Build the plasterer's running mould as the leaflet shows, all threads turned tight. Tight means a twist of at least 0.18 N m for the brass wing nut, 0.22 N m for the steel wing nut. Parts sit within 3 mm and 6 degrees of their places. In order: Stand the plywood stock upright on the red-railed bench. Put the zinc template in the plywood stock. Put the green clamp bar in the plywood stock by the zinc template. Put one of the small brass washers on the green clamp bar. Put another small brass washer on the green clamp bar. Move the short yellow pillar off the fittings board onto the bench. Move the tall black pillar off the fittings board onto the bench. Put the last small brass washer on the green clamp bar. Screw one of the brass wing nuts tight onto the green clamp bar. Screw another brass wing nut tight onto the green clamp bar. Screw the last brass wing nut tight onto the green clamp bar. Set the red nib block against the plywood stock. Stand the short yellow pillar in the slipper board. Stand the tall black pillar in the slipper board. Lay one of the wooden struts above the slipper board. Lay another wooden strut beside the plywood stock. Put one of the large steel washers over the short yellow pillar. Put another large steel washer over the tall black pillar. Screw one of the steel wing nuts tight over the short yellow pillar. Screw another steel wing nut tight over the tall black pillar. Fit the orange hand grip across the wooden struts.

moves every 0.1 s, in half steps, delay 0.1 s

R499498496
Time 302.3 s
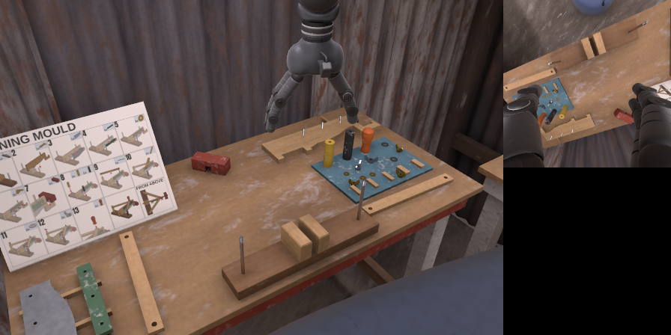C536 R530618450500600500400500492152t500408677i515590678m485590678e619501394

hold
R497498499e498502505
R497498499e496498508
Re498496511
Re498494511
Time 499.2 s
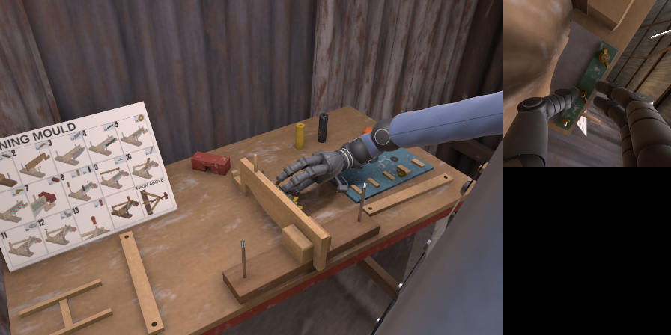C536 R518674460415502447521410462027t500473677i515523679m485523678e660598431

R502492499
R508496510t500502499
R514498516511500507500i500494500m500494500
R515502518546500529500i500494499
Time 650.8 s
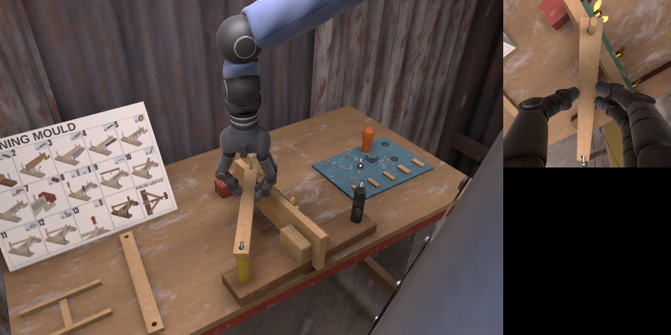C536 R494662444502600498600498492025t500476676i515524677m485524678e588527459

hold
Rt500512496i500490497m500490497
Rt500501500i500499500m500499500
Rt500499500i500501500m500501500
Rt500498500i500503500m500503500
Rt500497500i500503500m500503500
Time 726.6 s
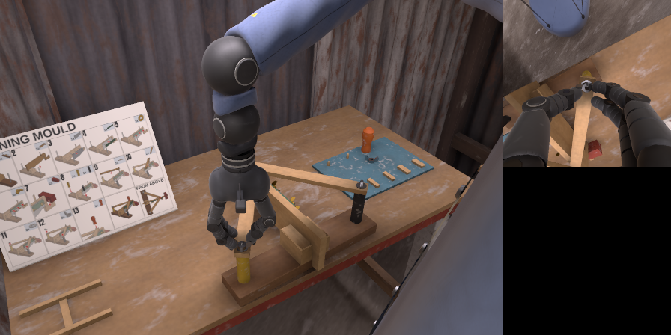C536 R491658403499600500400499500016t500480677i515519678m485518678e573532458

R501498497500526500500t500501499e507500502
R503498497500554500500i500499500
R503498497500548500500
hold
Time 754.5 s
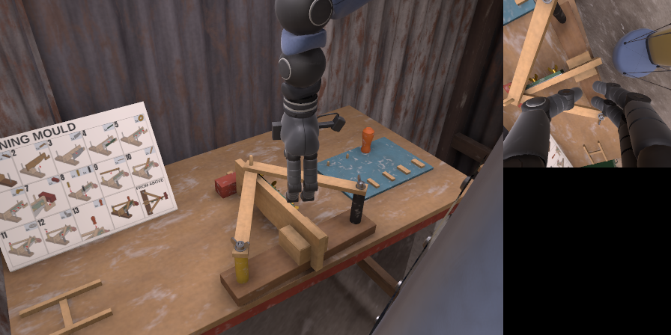C536 R515640414500600501533501405016t500480676i515519678m485518678e606514457

R452510466500420500500
R452510466500420500500e437502501
R452512464500418500500e434496498
R448516461500418500500
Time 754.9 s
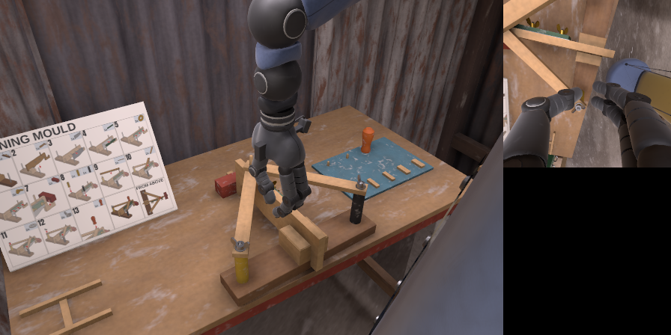C536 R506642408500600501576500435016t500480676i515519678m485518678e590514457

R446520459500420500500
R444526460500422500500
R447532463500430500500e428516493
R460536469501450502500
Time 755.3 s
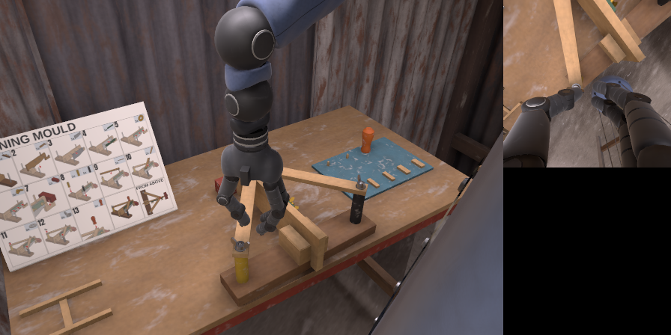C536 R493649400501600501600499492016t500480676i515519678m485518678e572516456

R476532481501474502500
R492520488501490502500
hold
R499498498
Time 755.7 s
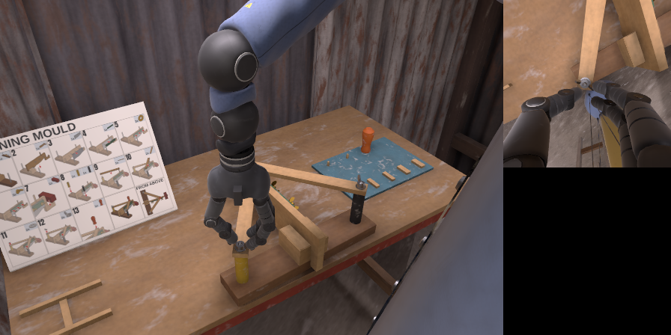C536 R491653398500600501600500499016t500480676i515519678m485518678e567520456

R499498498500500500500
hold
R497500497500498500500
R495512498498490501500
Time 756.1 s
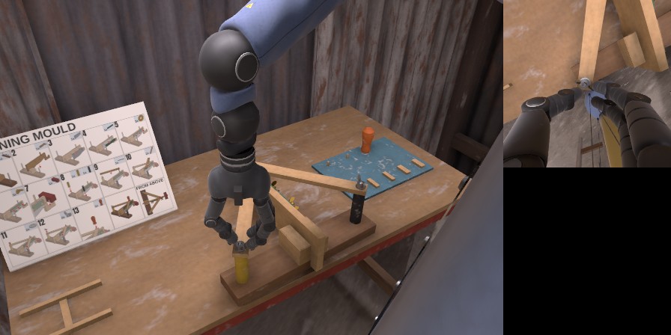C536 R491653398500600501600500500016t500480676i515519678m485518678e567520456

R493524498498482501500
R496522499
R497512499500502500500
R499504496500528500500
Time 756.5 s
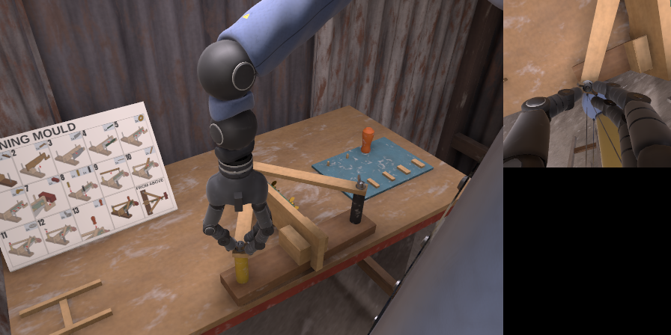C536 R490658398500600500600500504016t500480676i515519678m485518678e566523456

R497500497500552500500e510512505
R495498498500564500500
R495498498500560500500
R497498497500538500500
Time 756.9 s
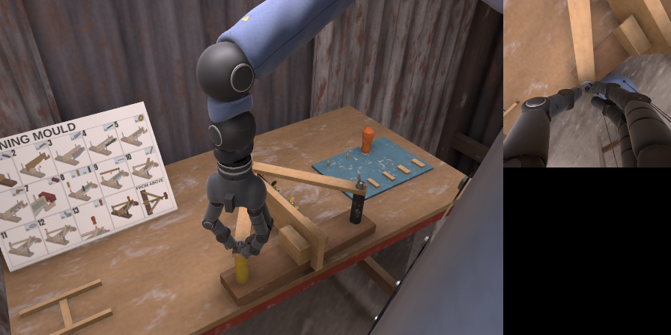C536 R489658399500600500593500463016t500480677i515519678m485518678e567526456

hold
hold
hold
hold
R497498497500522500500e508500504
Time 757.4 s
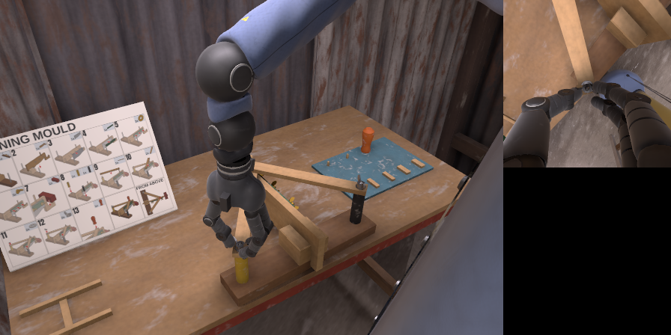C536 R489658399500600500592500461016t500480677i515519678m485518678e567526456

R497498497500538500500
R497498497500528500500
hold
hold
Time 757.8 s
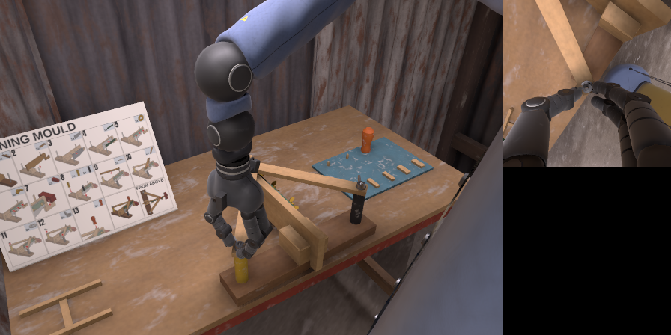C536 R489658399499600500584501445016t500479677i515518678m485518678e567527456

R499498498500522500500t500501500
R499498498500538500500
R499498498500528500500
Ri500500501
